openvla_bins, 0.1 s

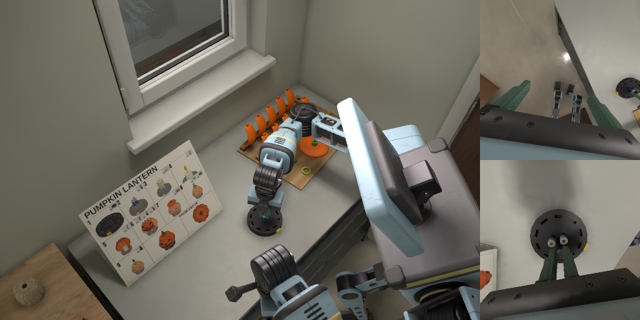R 85 187 1405, 1 65 76, 97 19 -18, 12. L 67 345 957, 1 64 77, -5 -76 64, 110. Base. Camera 1262, -1 -64 -77

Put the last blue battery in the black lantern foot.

128 128 129 128 128 128 20 128 128 128 128 128 128 255 128 128 128
